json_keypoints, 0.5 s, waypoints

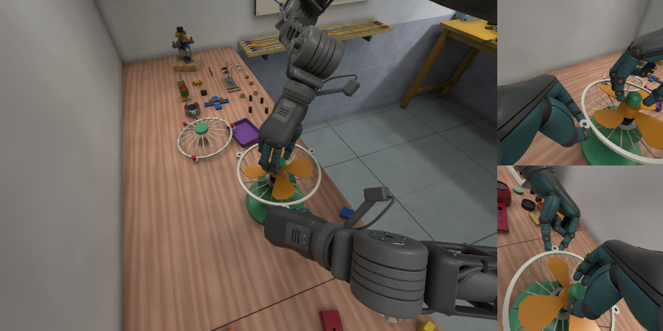R 393 2 175, -1 1 -100, 88 47 0, 32, tips 15 23 124, 24 71 126, 7 71 126, -10 40 66. L 426 104 146, -31 -57 -76, -88 48 0, 3, tips 15 -34 124, 16 -60 126, 7 -45 63, -10 -43 56. Base. Camera 568 296 560, -21 -61 -76, -94 34 -1
{"right": {"points": [393.6, 1.0, 295.3, 369.7, -10.7, 175.4, 415.9, 14.1, 175.3], "thumb": [15.4, 23.3, 124.2], "index": [24.0, 70.6, 125.5], "middle": [6.6, 70.7, 125.6], "ring": [-10.0, 40.1, 65.7]}, "left": {"points": [463.0, 172.5, 237.5, 416.0, 109.7, 145.9, 436.5, 98.6, 145.9], "thumb": [15.0, -34.2, 124.5], "index": [15.7, -59.7, 125.7], "middle": [6.9, -45.4, 62.5], "ring": [-10.1, -43.1, 56.1]}, "base": [0.0, 0.0, 0.000]}

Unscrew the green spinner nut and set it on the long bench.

{"right": {"points": [392.5, 0.8, 295.9, 370.7, 15.5, 175.9, 415.9, -12.0, 175.9], "thumb": [15.4, 22.9, 124.1], "index": [24.2, 71.4, 125.7], "middle": [6.6, 70.4, 125.8], "ring": [-10.0, 40.1, 65.8]}, "left": {"points": [463.2, 172.7, 237.7, 417.8, 109.0, 146.1, 435.4, 99.5, 146.1], "thumb": [18.5, -51.1, 119.0], "index": [18.4, -42.0, 118.8], "middle": [6.9, -45.4, 62.4], "ring": [-10.1, -43.2, 56.1]}, "base": [-0.2, 0.0, 0.000]}
